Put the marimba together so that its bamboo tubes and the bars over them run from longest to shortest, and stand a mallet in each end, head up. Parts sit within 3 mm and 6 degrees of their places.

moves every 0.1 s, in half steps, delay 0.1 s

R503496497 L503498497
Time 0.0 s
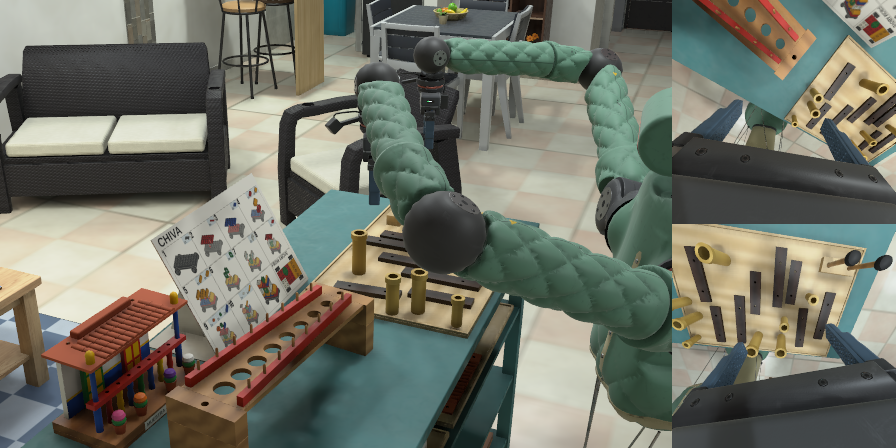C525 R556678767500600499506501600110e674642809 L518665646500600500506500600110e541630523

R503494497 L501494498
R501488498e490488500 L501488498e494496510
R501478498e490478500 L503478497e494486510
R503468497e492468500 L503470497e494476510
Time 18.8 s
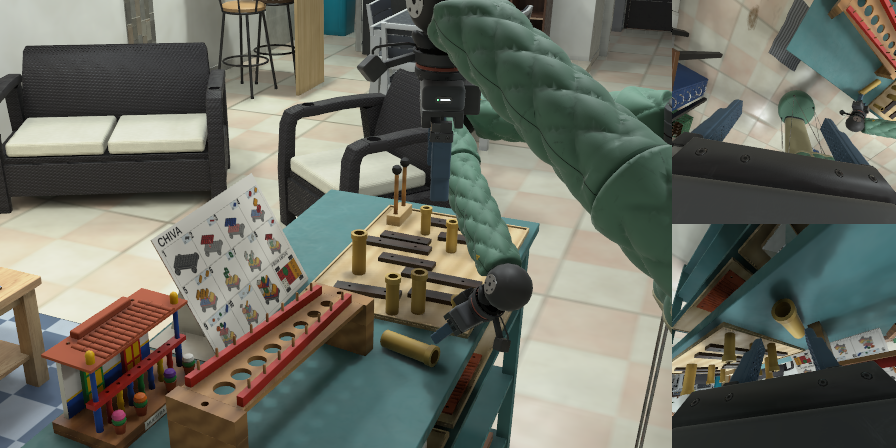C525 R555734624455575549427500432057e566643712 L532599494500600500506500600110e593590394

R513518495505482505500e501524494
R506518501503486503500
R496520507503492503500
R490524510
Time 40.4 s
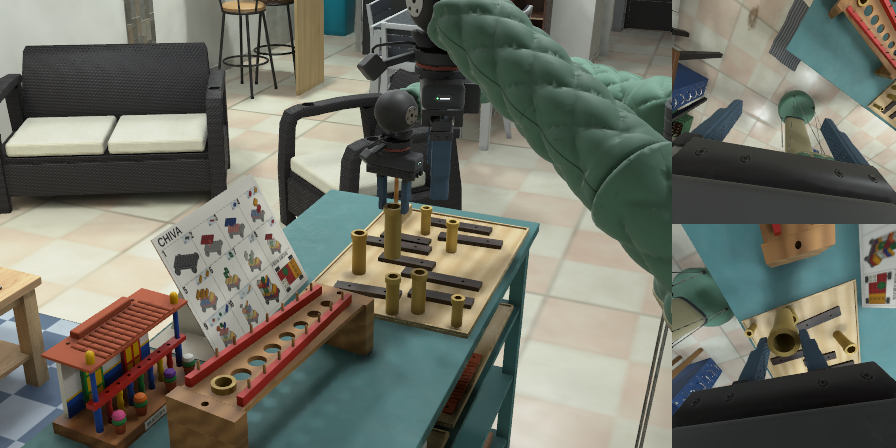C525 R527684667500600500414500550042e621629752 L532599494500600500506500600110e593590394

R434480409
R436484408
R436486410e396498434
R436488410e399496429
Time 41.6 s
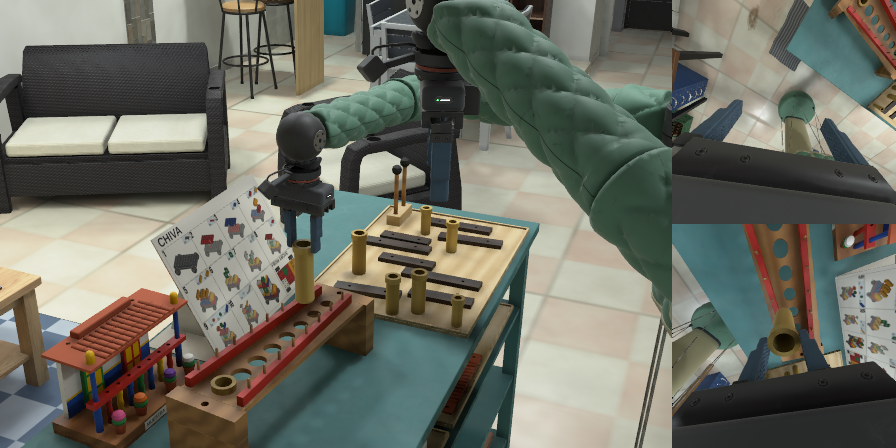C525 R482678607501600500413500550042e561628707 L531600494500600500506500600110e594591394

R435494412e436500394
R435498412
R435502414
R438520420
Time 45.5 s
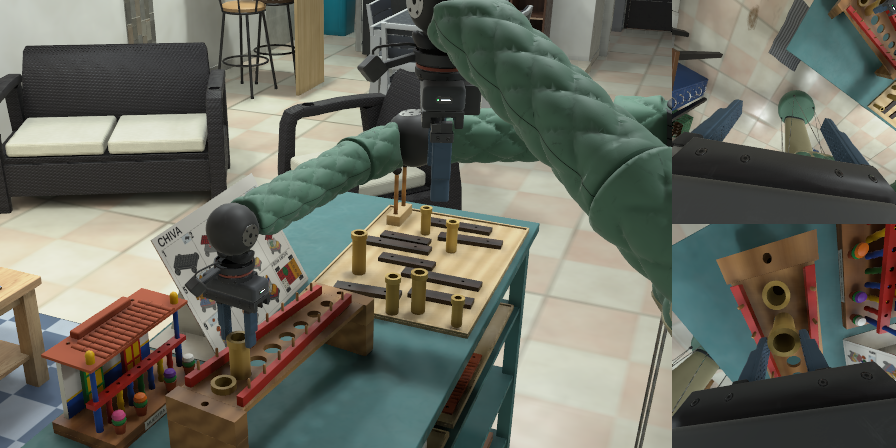C525 R456709573500600500414500550042e542642668 L532600494500600500506500600110e593590394

R504558501
R504548501
R502534501
R500518502500500500510
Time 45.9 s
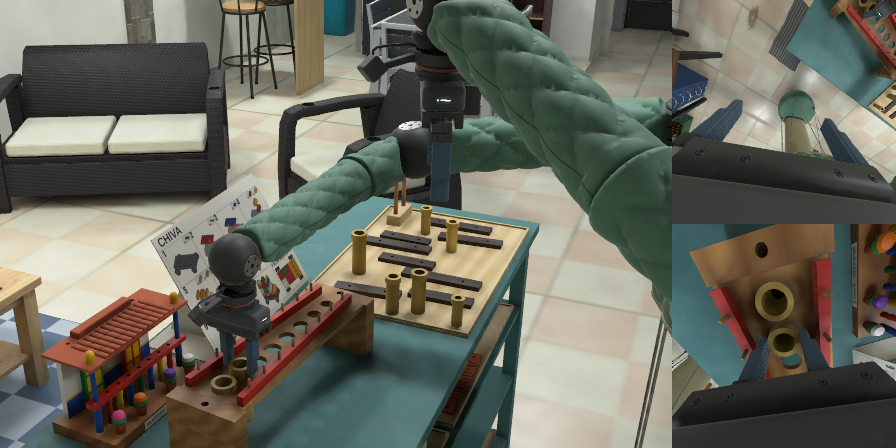C525 R457722573500600500414500550042e542648667 L532600494500600500506500600110e594590394

R502506501500500500506
hold
hold
hold
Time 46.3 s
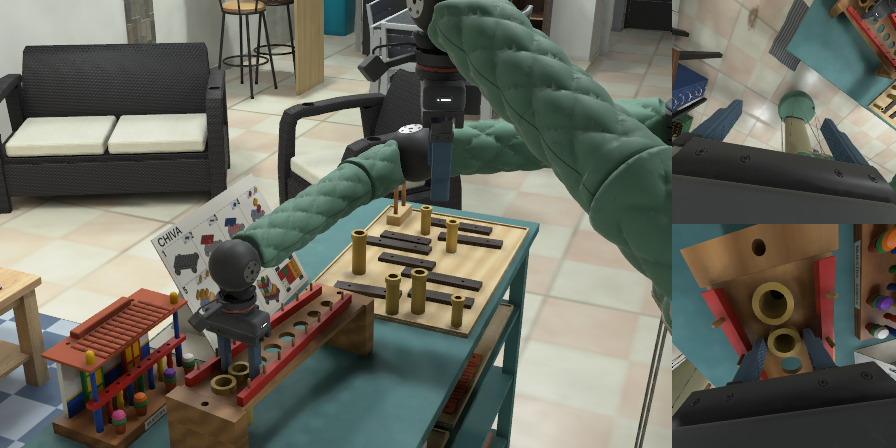C525 R456724573500600500414500550048e542649666 L532600494500600500506500600110e593590394

hold
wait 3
R502480501
R503460503
R507434513
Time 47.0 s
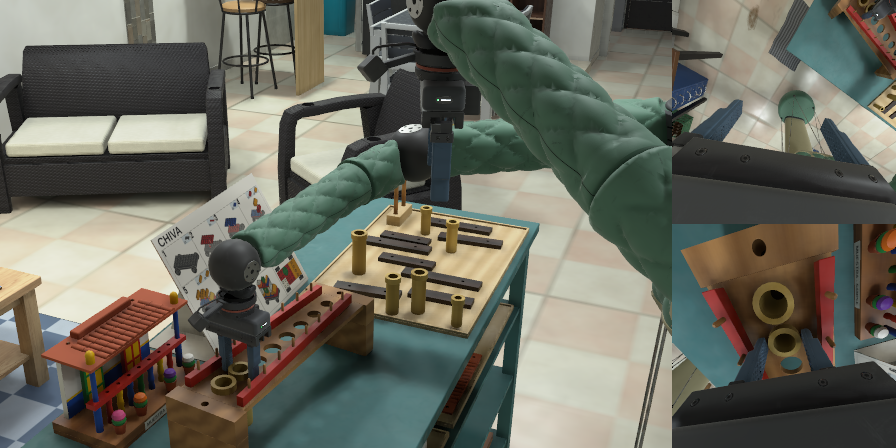C525 R456722573500600500414500550048e542649666 L532600494500600500506500600110e594590394

R513416530e500464518
R522426559e510466543
R532450587500500500505e524482566
R538478602e532498575
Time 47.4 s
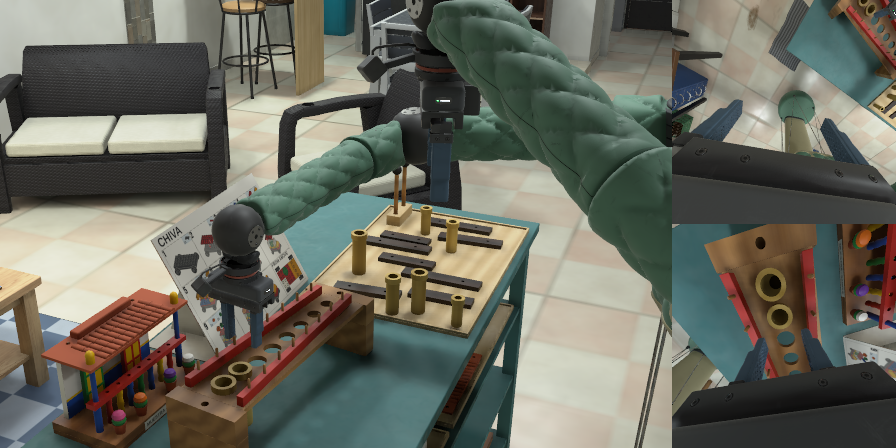C525 R459708580500600501414499550048e544641675 L532600494500600500506500600110e593590394

R539492608e539502579
R539500606e539508573
R539500606e544502574
R539502606
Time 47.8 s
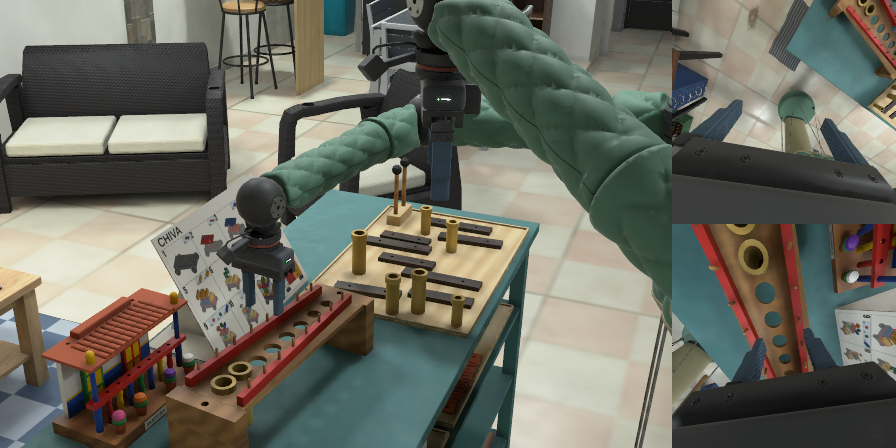C525 R467705602500600500413499550053e554640695 L532599494500600500506500600110e594590394

R539498606
R540500610
R539500608e554500564
R541500607e555496561
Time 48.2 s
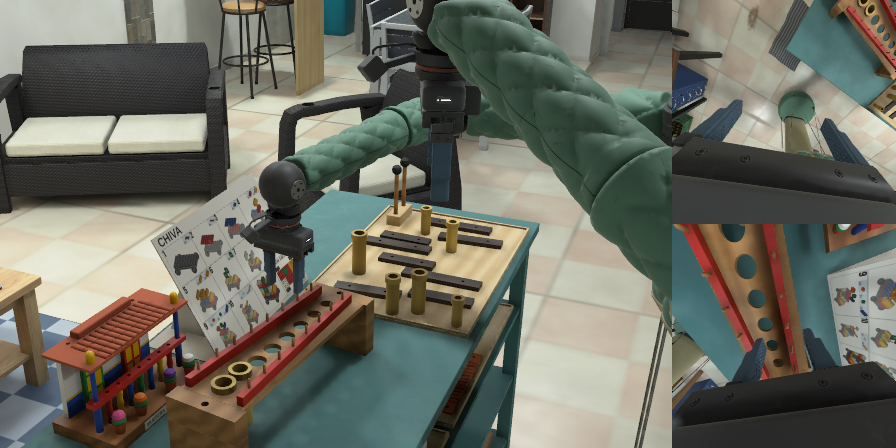C525 R475706625500600500413499550053e566640713 L532599494500600500506500600110e594590394

R539498606e556500557
R539502608e558500554
R538500604e559498552
R539500608e561498550
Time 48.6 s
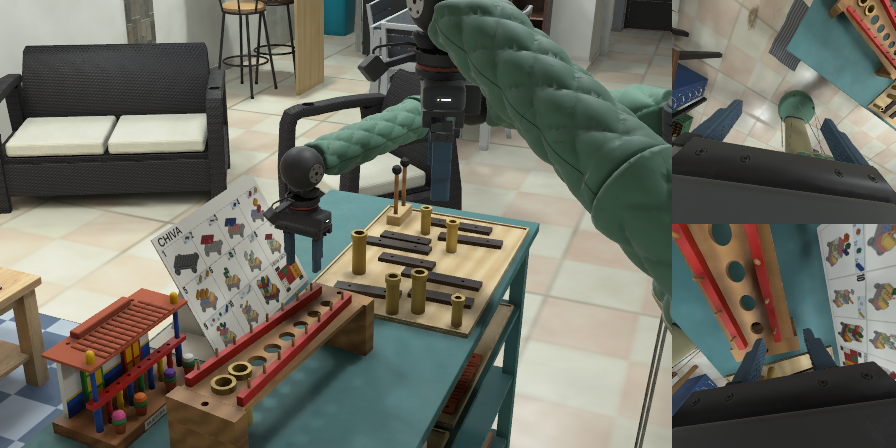C525 R483706648500600500413500550053e581638728 L532599494500600500506500600110e594590394

R539500608e560496546
R539498608
R541500606
R541500607
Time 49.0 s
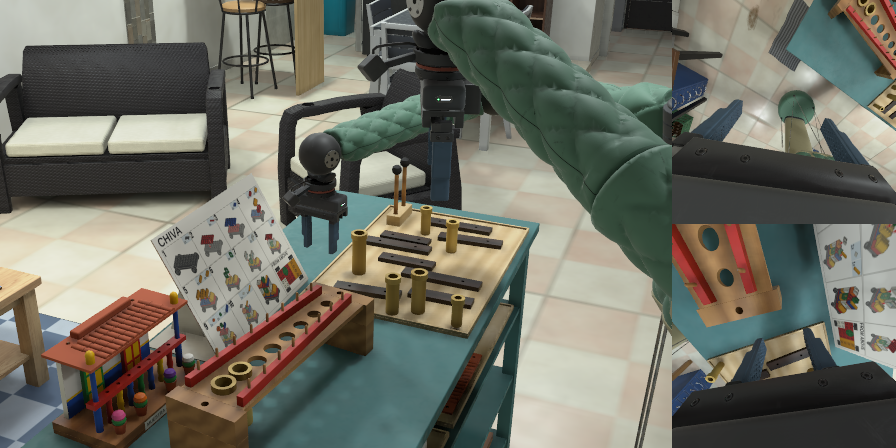C525 R491707671500600500413500550053e597636740 L532599494500600500506500600110e594590394

R539500606
R538500604e556494528
R541500606e555490526
R540498604e552494523
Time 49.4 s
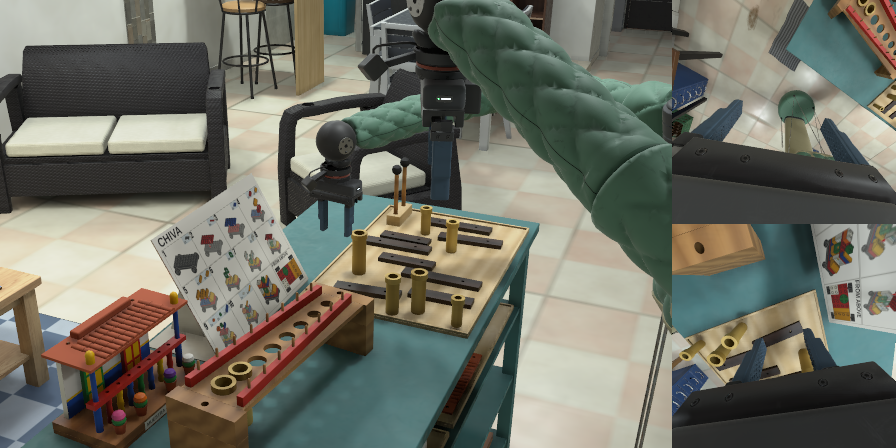C525 R499708694500600500414500550053e613635749 L532599494500600500506500600110e594590394

R540500602e545498518
R538500604e547494518
R537504600500500500500
R531526581
